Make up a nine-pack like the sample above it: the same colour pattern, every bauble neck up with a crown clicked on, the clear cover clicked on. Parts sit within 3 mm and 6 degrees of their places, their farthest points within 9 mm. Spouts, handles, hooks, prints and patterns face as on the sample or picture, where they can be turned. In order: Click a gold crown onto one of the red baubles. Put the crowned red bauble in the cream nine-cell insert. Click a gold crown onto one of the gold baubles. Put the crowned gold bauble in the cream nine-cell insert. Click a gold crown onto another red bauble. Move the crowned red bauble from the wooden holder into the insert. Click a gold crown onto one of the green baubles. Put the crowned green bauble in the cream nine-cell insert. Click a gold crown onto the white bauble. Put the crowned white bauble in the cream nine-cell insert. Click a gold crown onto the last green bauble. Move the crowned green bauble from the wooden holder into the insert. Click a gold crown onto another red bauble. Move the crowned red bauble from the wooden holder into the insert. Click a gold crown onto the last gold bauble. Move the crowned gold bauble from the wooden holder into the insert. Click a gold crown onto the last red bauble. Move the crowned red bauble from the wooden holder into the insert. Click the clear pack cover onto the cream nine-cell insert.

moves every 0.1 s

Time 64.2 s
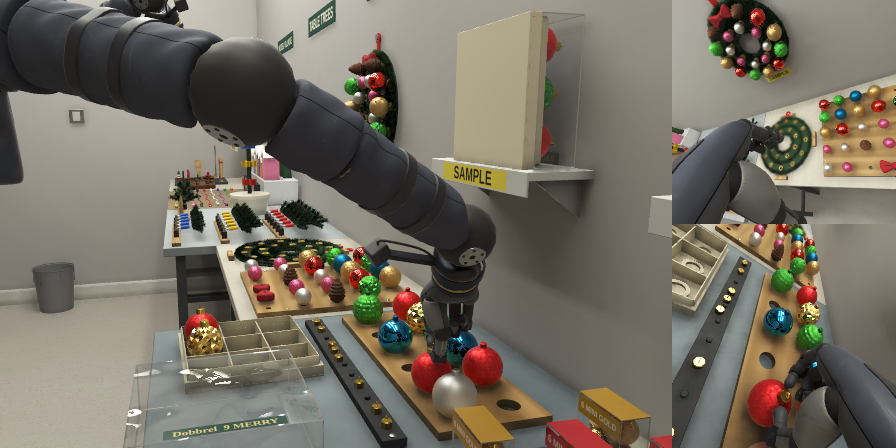C511 R537580443500600500503500600012t518528607i518567608m506543574r490540566l479539559e482492382 L427485570500600500428500430096t515512623i521394624m504394625r487393622l472396602e339470577

R499500500
hold
Rt500503500i500497500
Rt500505500i500495500
R500500500i501495500
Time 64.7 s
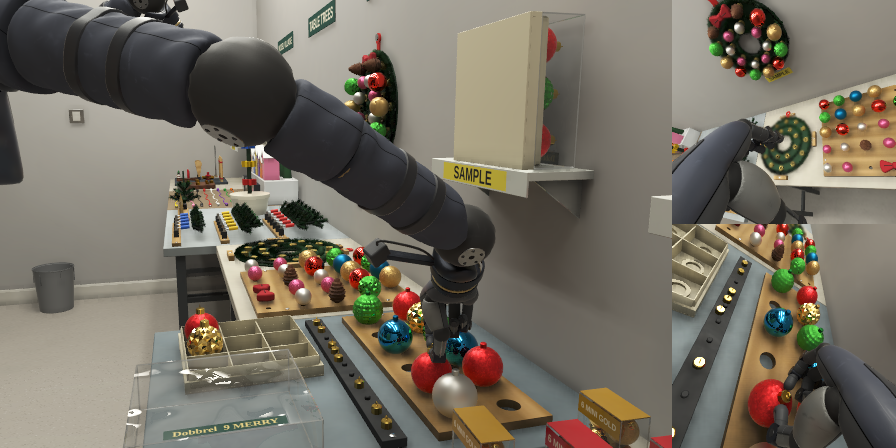C511 R536580443500600500503500600007t518531607i518563608m506543574r490540566l479539559e482492382 L427485570500600500428500430096t515512623i521394624m504394625r487393622l472396602e339470577

Ri501495500
Ri501495500
Rt500501500i500495500
Rt500503500i500497500
Rt500500499i500499499m500500499r500500499
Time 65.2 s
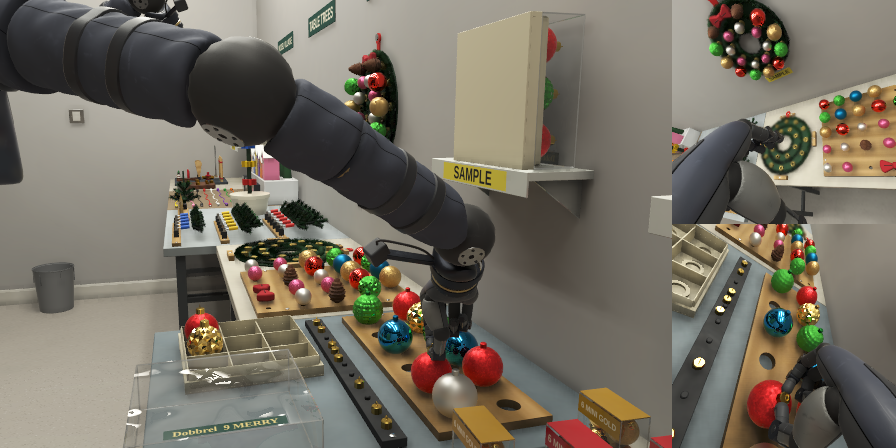C511 R536580443500600500503500600003t517533607i518558608m506543574r490540566l479539559e482492382 L427485570500600500428500430096t515512623i521394624m504394625r487393622l472396602e339470577

R500500500t500501498i500499498m500500497r500500497l500500498
R500493500t500502498i500497498
R499484500m500500497r500500497l501500497
R494473501m500500497r500500497l501501498
R485467502501500500500r500501498
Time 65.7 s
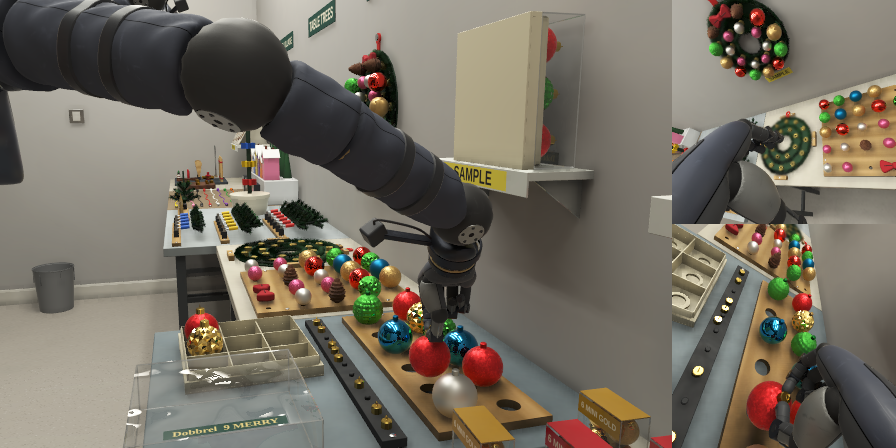C511 R535572443500600500503500600002t517533606i518558608m507544569r490540562l479540556e482488379 L427485570500600500428500430096t515512623i521394624m504394625r487393622l472396602e339470577

R469475505l500501499
R453488508501501500500
R445495510
R445496509501501500500
R445496510
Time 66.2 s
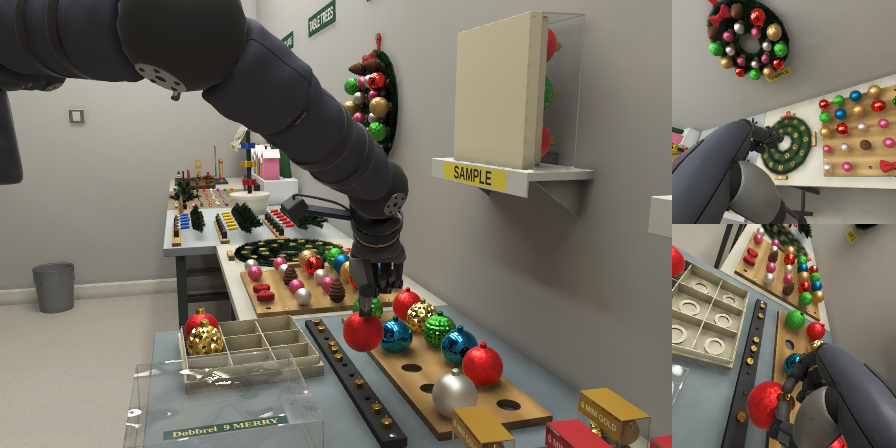C511 R509566447501600501504499600002t517534606i518558608m507543569r490541561l479540555e474480365 L427485570500600500428500430096t515512623i521394624m504394625r487393622l472396602e339470577

R444496510501501501500
R444496510502501501500
R445496510
R445497509501501500500
R445497509
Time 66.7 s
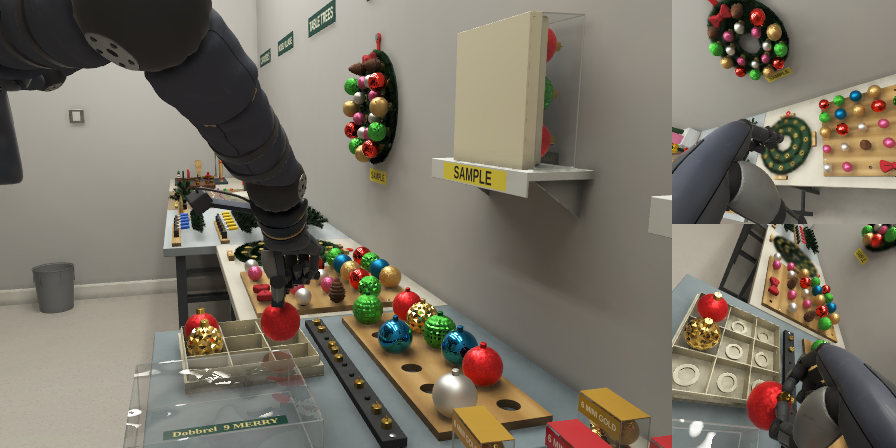C511 R479564452501600503506496600002t517534606i518558608m507543569r490541561l479540555e469477358 L427485570500600500428500430096t515512623i521394624m504394625r487393622l472396602e339470577

R445496510501501500500
R447497510
R454506508501501500500
R465516506
R480520504
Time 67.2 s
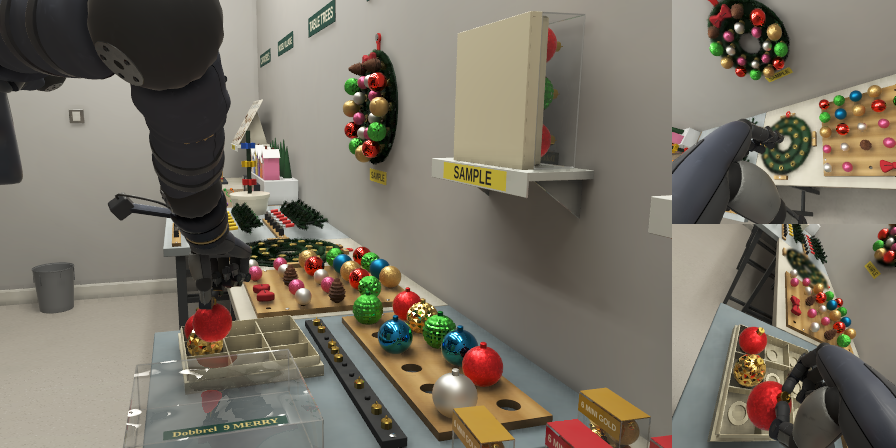C511 R455567456501600505507495600002t517534606i518558608m507543569r490541561l479540555e471480360 L427485570500600500428500430096t515512623i521394624m504394625r487393622l472396602e339470577

R493520502
R500514500
R501506500
R500501500
hold
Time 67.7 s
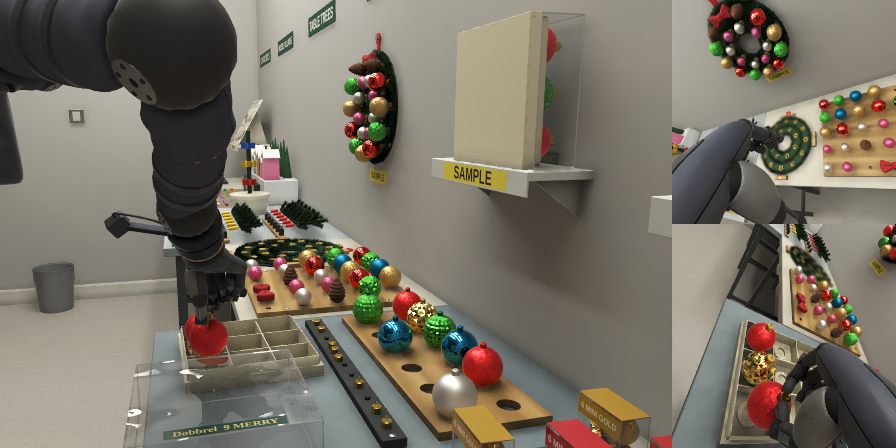C511 R455572456501600505507495600002t517534606i518558608m507543569r490541561l479540555e473484363 L427485570500600500428500430096t515512623i521394624m504394625r487393622l472396602e339470577

hold
R500508501499500500500
R499515501498499500500
R499518501498499500500
R500515500
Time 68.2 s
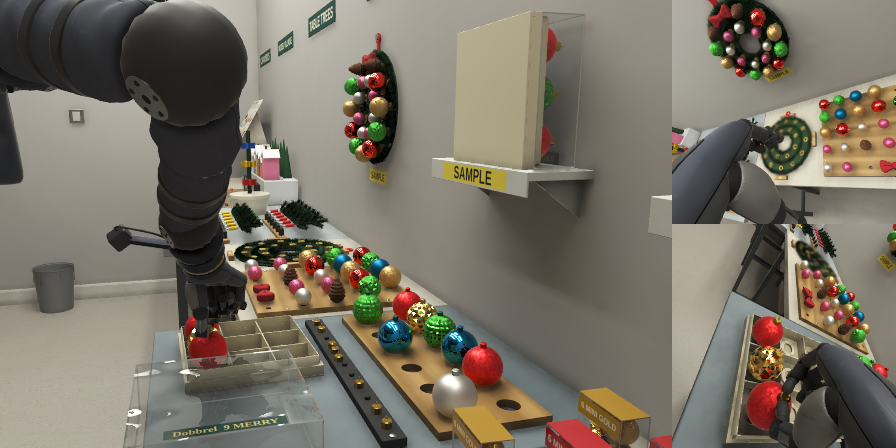C511 R454578456501600502506498600002t517534606i518558608m507543569r490541561l479540555e474487366 L427485570500600500428500430096t515512623i521394624m504394625r487393622l472396602e339470577

R500509500
hold
hold
hold
R500501499
R500502499500501500500
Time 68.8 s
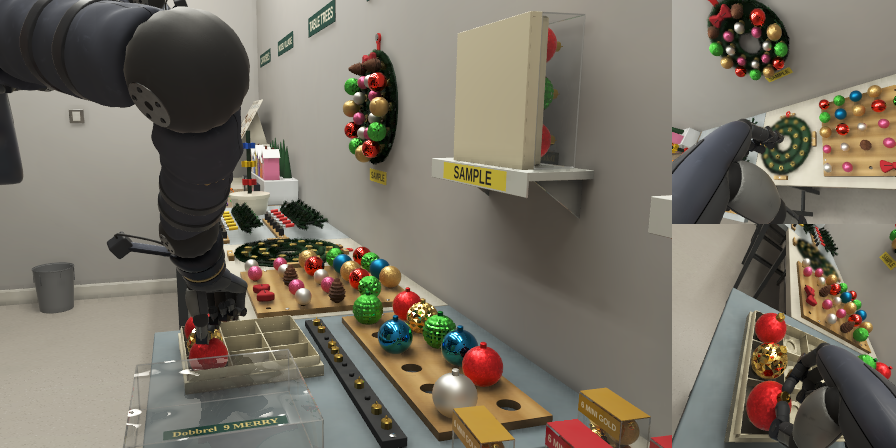C511 R454580456501600502506498600002t517534606i518558608m507543569r490541561l479540555e474488366 L427485570500600500428500430096t515512623i521394624m504394625r487393622l472396602e339470577

R500502499
R500502500
Rt500501500i501496498m500500499r500500499
hold
R499500500
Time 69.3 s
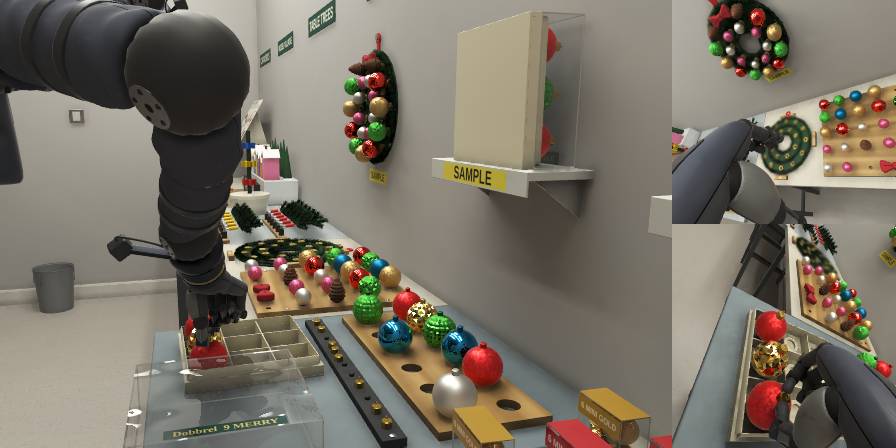C511 R454580456501600502507498600002t517533607i519558608m507543568r490541561l479540555e474489367 L427485570500600500428500430096t515512623i521394624m504394625r487393622l472396602e339470577

hold
hold
R500500500i500497499
Rt500501500i500499500
Rt500499500i500501500
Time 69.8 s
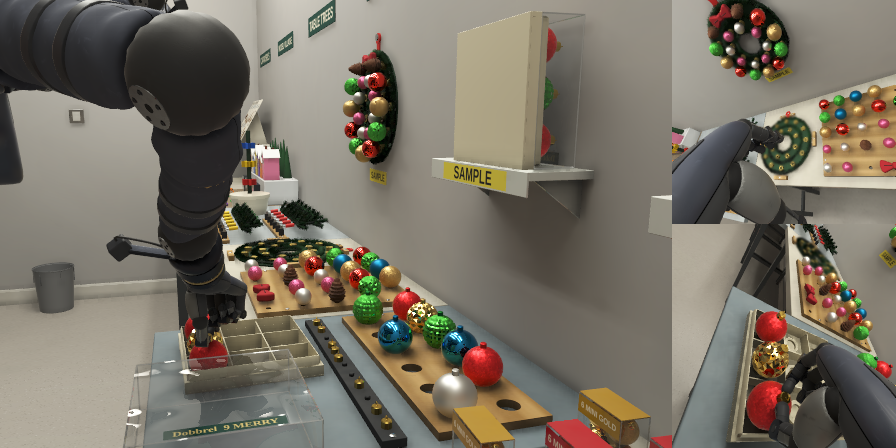C511 R454580456501600502507498600002t517533607i518558608m507543568r490541561l479540555e474489367 L427485570500600500428500430096t515512623i521394624m504394625r487393622l472396602e339470577

Rt500498500i500502500
Rt500496501i500503499
Rt500495500i500504499
Rt500497500i499505500m500500502r500500501l500500501
Rt500500499m500500504r500500502l500499502
Rm500500505r500500503l500499503
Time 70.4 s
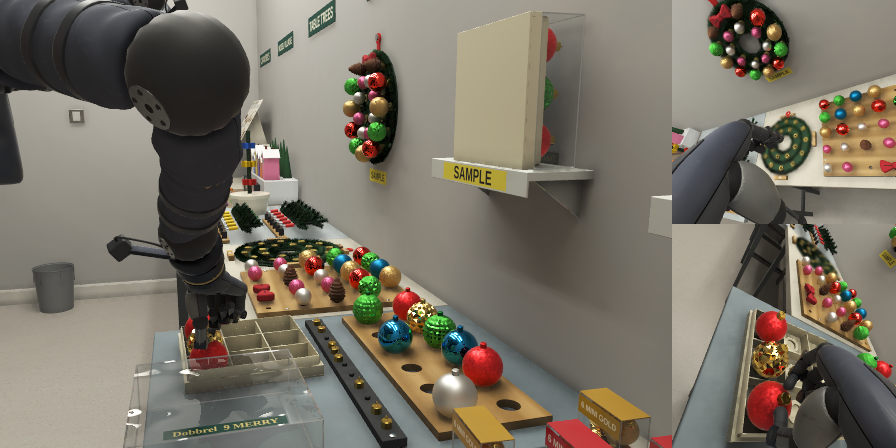C511 R454580456501600502507498600011t517528607i518564608m507543570r490541562l479540556e474489367 L427485570500600500428500430096t515512623i521394624m504394625r487393622l472396602e339470577

hold
Rm500500502r500500502l500500502
Rr499500502
hold
R500498500r500499501
R500491500m500500501r500499501
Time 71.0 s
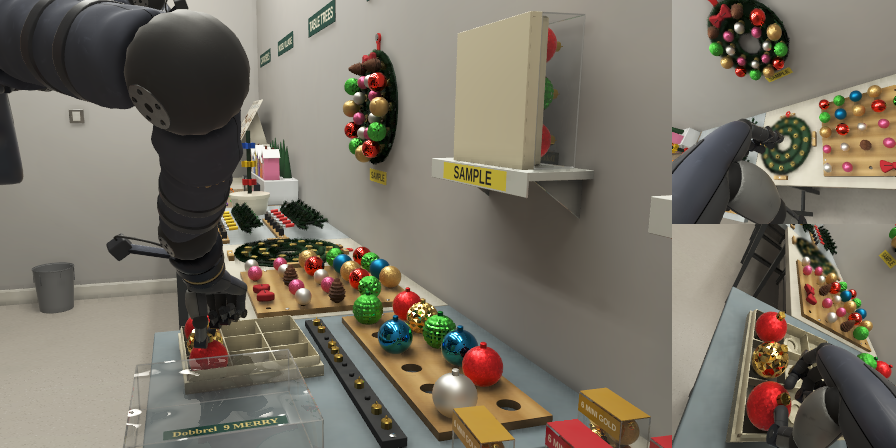C511 R454580456501600502507498600010t517529606i517565608m507543574r490540565l478539559e474489367 L427485570500600500428500430096t515512623i521394624m504394625r487393622l472396602e339470577

R501484501
R509483509499501500500
R518485519499503500500
R527494528500505500500
R533502534500507501500
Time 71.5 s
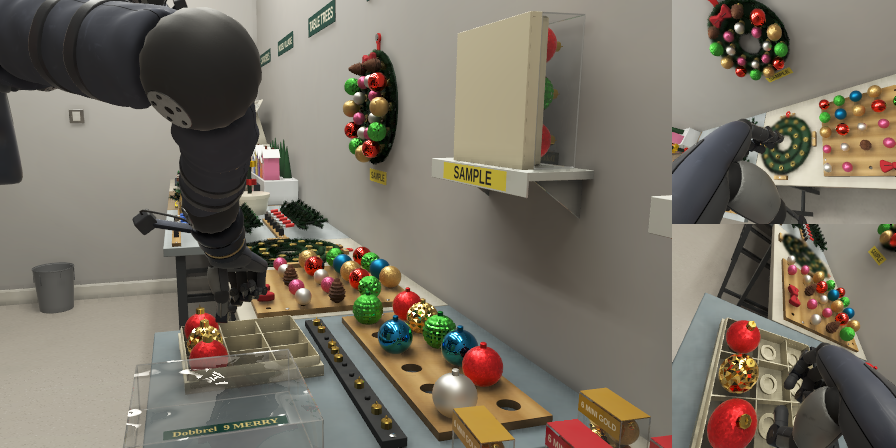C511 R463574465501600502512498599010t517529606i517565608m507543574r490540566l478540559e476488369 L427485570500600500428500430096t515512623i521394624m504394625r487393622l472396602e339470577

R535507536499508501500
R535508536499509500500e515513534
R535508536500509500500e514510534
R535508535500509500500
R535509535500509500500
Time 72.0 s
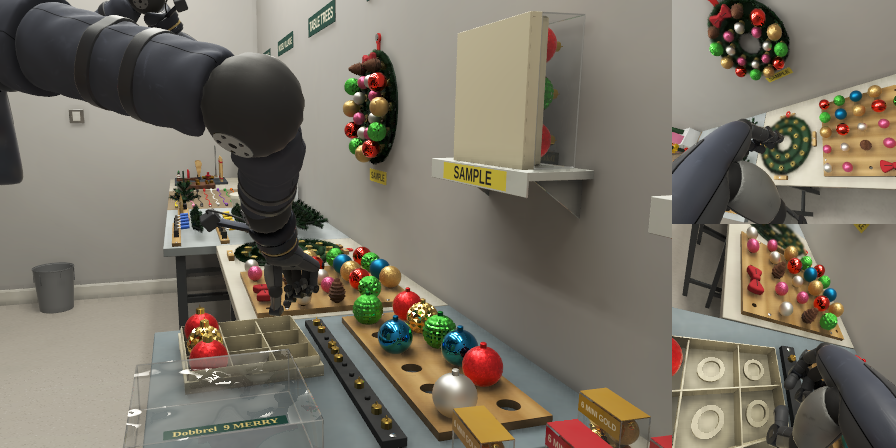C511 R481578485499600500528500596010t517529606i517565608m507543574r490540566l478540559e484495387 L427485570500600500428500430096t515512623i521394624m504394625r487393622l472396602e339470577

R534510535500508499500
R532511533500506499500
R528513528500505500500
R517515517
R506516507
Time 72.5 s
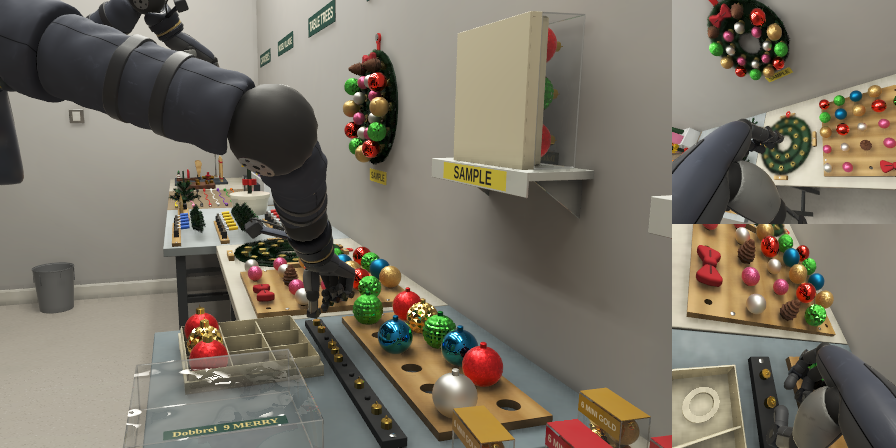C511 R495585499499600500537500593010t517529606i517565608m507543574r490540566l478539559e486500404 L427485570500600500428500430096t515512623i521394624m504394625r487393622l472396602e339470577

R500510500500500499500
R500503499
hold
hold
R500507501
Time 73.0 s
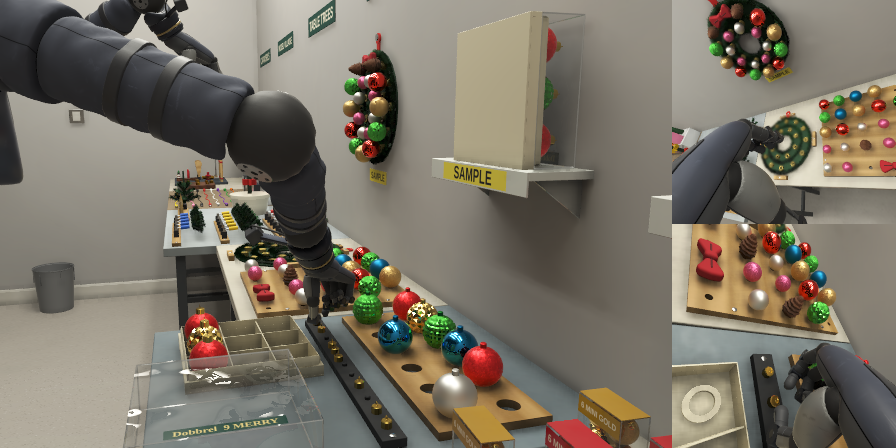C511 R495587499500600500537500593010t517529606i517565608m507543574r490540566l478540559e485502405 L427485570500600500428500430096t515512623i521394624m504394625r487393622l472396602e339470577

R500514501e499504506
R500515500
R500511500
R500507500
hold
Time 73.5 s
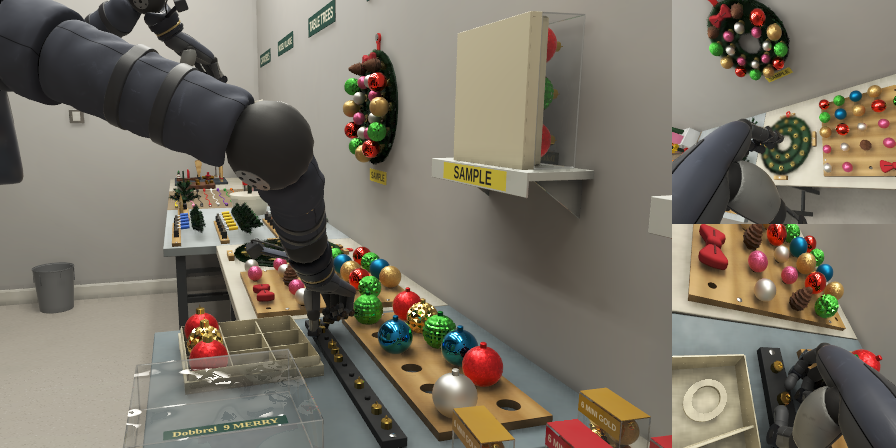C511 R495593499500600500537500593010t517529606i518565607m507543574r490540566l478540559e485505407 L427485570500600500428500430096t515512623i521394624m504394625r487393622l472396602e339470577

hold
Rt500504500i500496500
Rt500505500
Ri500495500
Ri500495500
hold
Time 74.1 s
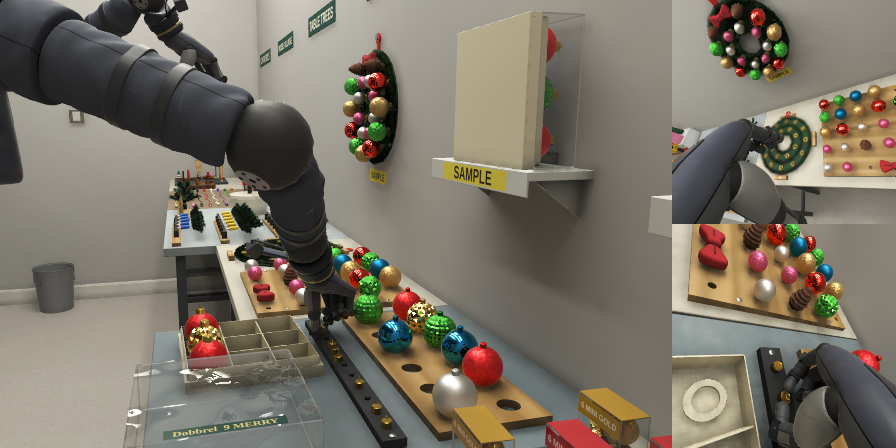C511 R495593499500600500537500593003t517533607i518559608m507543574r490540566l478540559e485505407 L427485570500600500428500430096t515512623i521394624m504394625r487393622l472396602e339470577

Rt500498499i500499499
R500499500t500500499m500500498r500501498l501500498
R500493500t500502499i500498499m500500497r500500497
R502485501m500500497r500500497l501500497
R510478506m500500497r500500497
